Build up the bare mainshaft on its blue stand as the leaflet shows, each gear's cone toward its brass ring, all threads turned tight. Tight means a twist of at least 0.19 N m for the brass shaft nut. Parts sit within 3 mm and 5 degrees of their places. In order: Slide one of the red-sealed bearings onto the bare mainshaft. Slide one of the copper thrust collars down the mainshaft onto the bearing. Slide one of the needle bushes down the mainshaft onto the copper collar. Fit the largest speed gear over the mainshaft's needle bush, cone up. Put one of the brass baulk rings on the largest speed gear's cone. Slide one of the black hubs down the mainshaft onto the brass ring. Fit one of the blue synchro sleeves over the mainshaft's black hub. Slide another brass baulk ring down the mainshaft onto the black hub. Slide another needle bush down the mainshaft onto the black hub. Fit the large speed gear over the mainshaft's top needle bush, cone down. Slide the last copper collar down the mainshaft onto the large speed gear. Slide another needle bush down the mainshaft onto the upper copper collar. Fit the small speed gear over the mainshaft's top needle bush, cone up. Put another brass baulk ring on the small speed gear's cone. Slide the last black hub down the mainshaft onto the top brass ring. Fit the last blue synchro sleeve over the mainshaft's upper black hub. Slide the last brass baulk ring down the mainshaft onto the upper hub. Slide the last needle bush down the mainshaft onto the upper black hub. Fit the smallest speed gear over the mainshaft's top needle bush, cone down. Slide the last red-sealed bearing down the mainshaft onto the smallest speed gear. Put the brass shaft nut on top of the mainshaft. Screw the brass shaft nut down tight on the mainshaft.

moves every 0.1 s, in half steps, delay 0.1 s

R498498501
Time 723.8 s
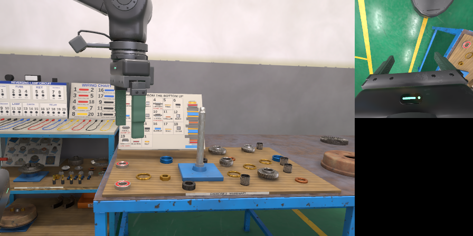C509 R477521370500600500457500590110e399416389

B501499501
B502496503
B504491507
B507487510
B509482513
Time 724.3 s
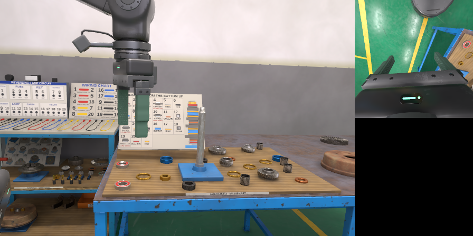C509 R480521370500600500455500590110e402416388

B511478517
B514474520
B516471523
B518467526
B520463529
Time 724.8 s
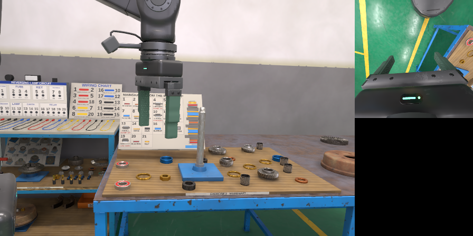C509 R494521370500600500449500586110e415416382

B522459532
B524456535
B526452538
B528449540
B529447542
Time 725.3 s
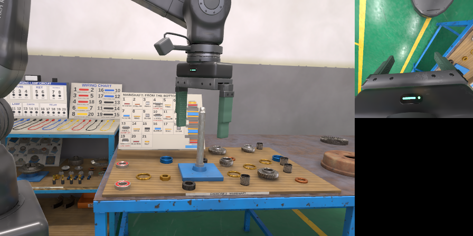C509 R514521373500600500439500579110e432416377

B531445543
R498500501 B532442545
B533440547
B534439549
B536437550
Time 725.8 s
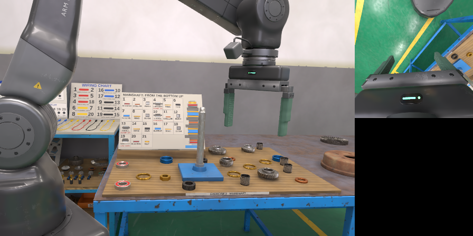C509 R546521382500600500425500567110e467416370

B537435551
B537434552
B537434553
B538434553
B538433553
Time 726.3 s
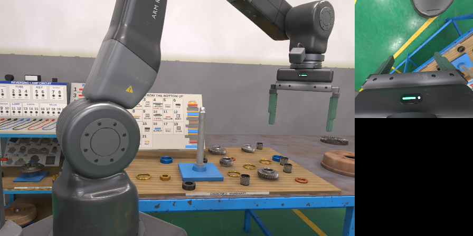C509 R574521396500600500415500553110e495416370

B538433553
B538434553
B537434552
B537435551
B536436551
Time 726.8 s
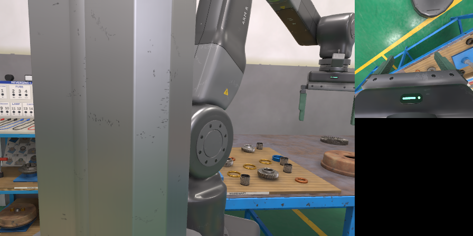C509 R605521419500600500406500533110e536416378

B535438550
B534440548
B533441546
B531443545
B530446543
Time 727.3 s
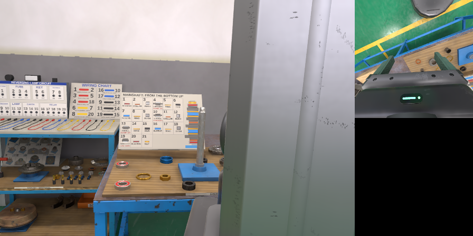C509 R625521444500600500401500516110e565416391

B528449540
B527451538
B525454536
B523458533
B521461530
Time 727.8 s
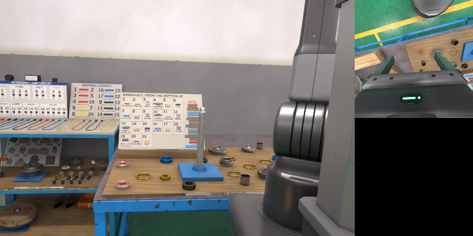C509 R638521463500600500400500504110e582416402

B519465528
B517469525
B514473522
B512476518
B510480515
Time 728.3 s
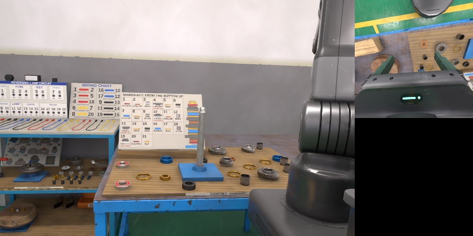C509 R644521478500600500400500494110e596416412

B508485512
B506490509
B503494505
hold
hold
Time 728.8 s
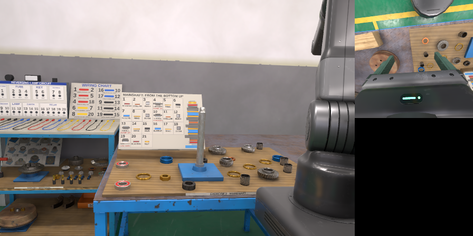C509 R647521483500600500400500491110e601416417

hold
hold
R470508496496494502460
R438518490493488504460
R409526488495490507460
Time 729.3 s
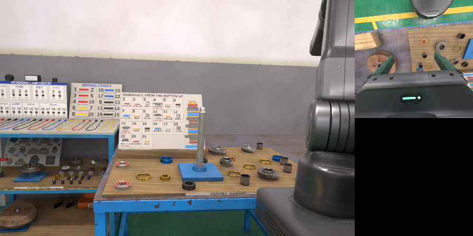C509 R641523482499600497401498487110e600416417

R395530486497498511500
R386532487499508514478
R383534486499516519500
R385534485498522522500
R385534485498524522500
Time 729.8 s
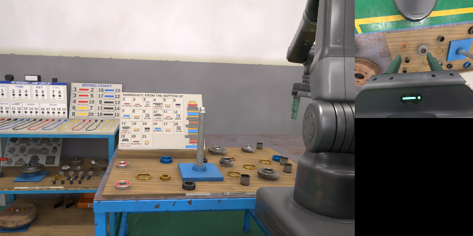C509 R611532479485599496401485495069e593415415

R383532486495526521500
R383532486494526522500
R385532485491528521500
R386532487488530520500
R384532488485532519500
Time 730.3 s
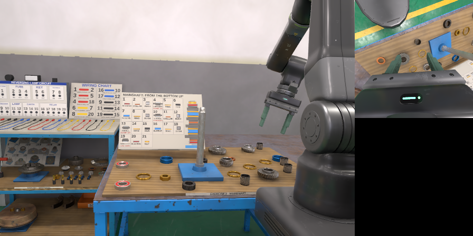C509 R584540476469595495406470518069e589416417

R384532488485532519500
R386532487483532518500
R389530488482534517500
R390530489480534513500
R390530489480532513500
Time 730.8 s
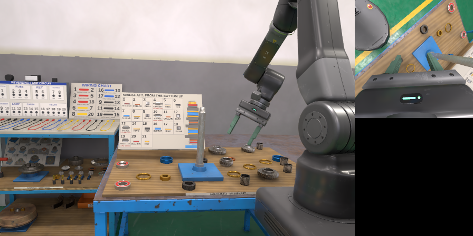C509 R554549473454588493421463549069e581418425

R390530489479532511500
R391530491479532511500
R390530489478532510500
R390530489476534511500
R388530490478534510500
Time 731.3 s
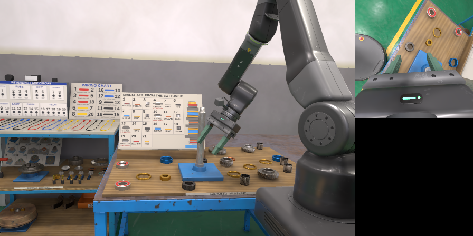C509 R525558470444582490442470576069e568424433

R389530492477532508500
R388530490477530508500
R388532490477530508500
R388532490479530507500
R389532492480530509500
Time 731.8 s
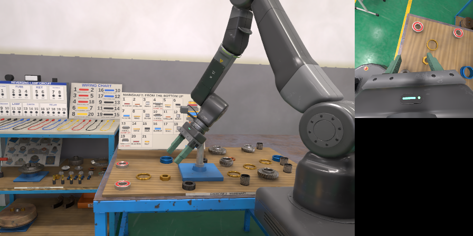C509 R495566467436577491468485594069e551433440

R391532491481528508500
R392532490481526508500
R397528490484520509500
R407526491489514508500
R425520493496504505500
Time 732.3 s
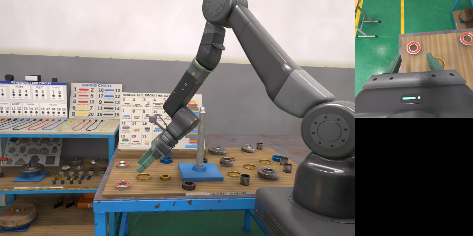C509 R464576464430571493491501600069e530447441

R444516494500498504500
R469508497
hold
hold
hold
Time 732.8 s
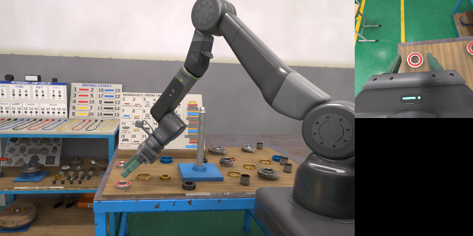C509 R456578464429570492490500599069e526451441

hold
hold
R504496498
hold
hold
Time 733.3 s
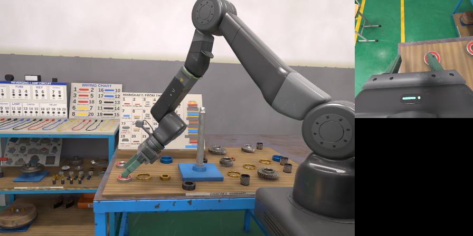C509 R456578464429570492490500599069e526451441

hold
R500494521500502500500
R499492544500508500500
R497488558500514500500
R496486559501516502500
R496496548503514501500
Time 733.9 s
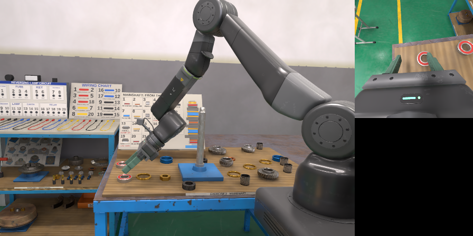C509 R456577471428570496495501600069e527451443

R499512532502510499500
R501512515
hold
hold
hold
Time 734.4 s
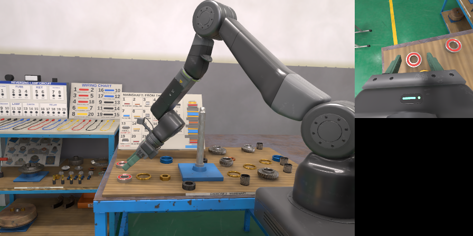C509 R455578479428570502502500600069e527453445

hold
R494518497
R484538495
R484548495
R492544498
R499532498
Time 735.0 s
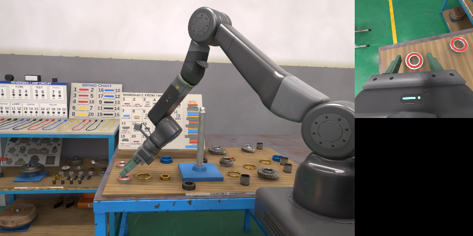C509 R452585479429570502502500600069e523459447

R501520497
R501508497
hold
hold
R502498499500500500474
hold
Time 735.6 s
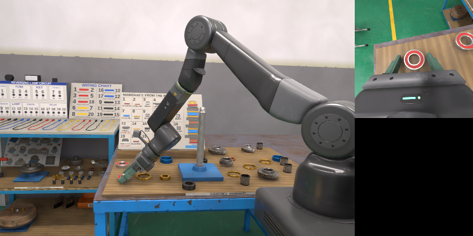C509 R452590478428570502502500600069e521463449

hold
hold
hold
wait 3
R504470500
R510442501
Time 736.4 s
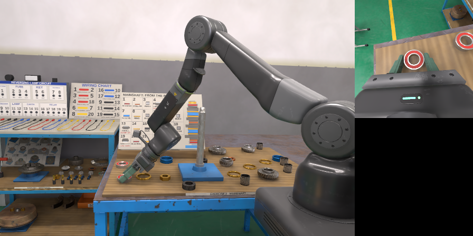C509 R452590479429570502502500600054e522461449

R522414504501502502500
R534404509
R543400513500504500500
R551402514500504500500
R555406513500504500500
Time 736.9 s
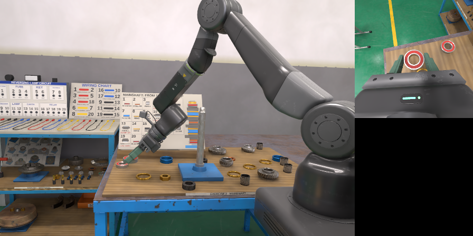C509 R458570481428570503504500600054e531447443

R560408518500504500500
R562410519500504500500
R565412519500504500500
R570414519500504500500
R572418520500504500500
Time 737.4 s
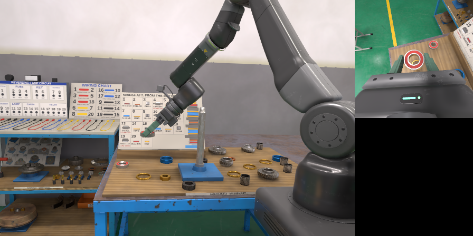C509 R476544486429570506508500600054e552428431

R575422521500504500500
R577424524500504500500
R581428524500504500500
R586434524500504500500
R591444526501504502500
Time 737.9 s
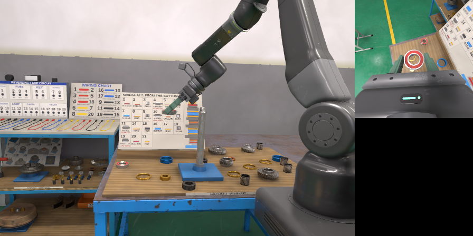C509 R496524492429570509512500599054e568419422

R595456528501504502500
R592472527500504500500
R584488525
R568502520500502500500
R552510515
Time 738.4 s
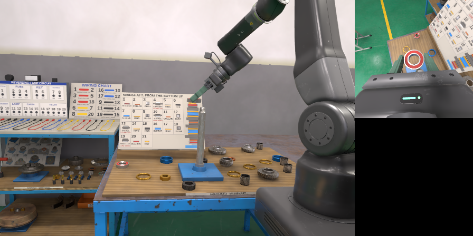C509 R517516498429569511515500599054e576417420

R527508508
R510502501
hold
hold
hold
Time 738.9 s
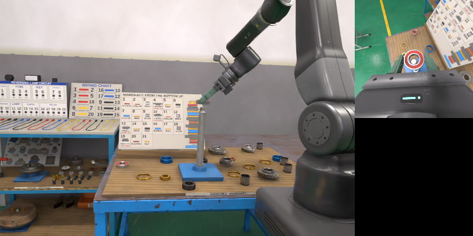C509 R524518501429569511516500599054e578418422

hold
R501516497
R502532495
R502542495
R503542496
R501550497
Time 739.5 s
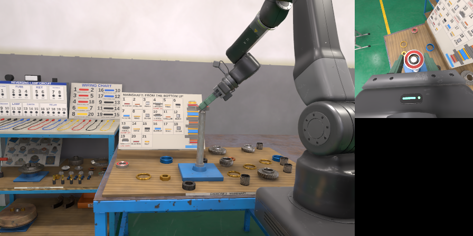C509 R524526500429569511515500599054e577420427

R502560499
R502576499
R504590498
R503598496
R501600497
